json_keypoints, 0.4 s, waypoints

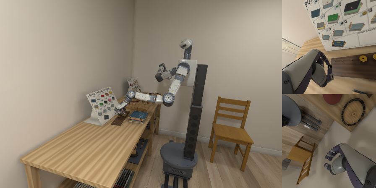R 251 -566 335, -94 -3 -35, 34 -25 -91, 13, tips 15 33 124, 24 61 125, 7 61 125, -10 40 66, -21 39 59. L 567 518 81, 0 0 -100, -82 -58 0, 5, tips 18 -32 107, 18 -59 108, 7 -44 63, -10 -41 57, -21 -41 52. Base. Camera 41 1583 590, 29 -93 -25, -95 -31 5
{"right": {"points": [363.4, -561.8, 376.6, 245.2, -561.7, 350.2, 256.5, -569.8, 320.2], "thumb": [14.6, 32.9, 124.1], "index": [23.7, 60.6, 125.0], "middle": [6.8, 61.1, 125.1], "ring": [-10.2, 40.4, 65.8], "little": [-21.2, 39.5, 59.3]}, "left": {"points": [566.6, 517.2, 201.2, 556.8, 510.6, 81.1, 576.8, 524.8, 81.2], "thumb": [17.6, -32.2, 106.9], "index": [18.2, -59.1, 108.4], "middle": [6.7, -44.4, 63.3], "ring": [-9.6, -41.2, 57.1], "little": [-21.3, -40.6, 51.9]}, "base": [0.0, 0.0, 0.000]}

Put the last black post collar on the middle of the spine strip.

{"right": {"points": [363.2, -561.8, 376.5, 244.9, -561.8, 350.2, 256.4, -570.0, 320.0], "thumb": [14.7, 32.2, 124.1], "middle": [6.8, 61.0, 125.1], "ring": [-10.3, 40.2, 65.8], "little": [-21.0, 39.6, 58.9]}, "left": {"points": [471.7, 456.5, 200.7, 463.5, 450.8, 80.7, 479.8, 462.4, 80.7], "thumb": [17.6, -36.7, 104.3], "index": [19.4, -53.0, 105.0], "middle": [6.7, -44.5, 63.1], "ring": [-10.2, -42.8, 55.6], "little": [-21.6, -42.3, 50.6]}, "base": [0.0, -0.1, 0.000]}
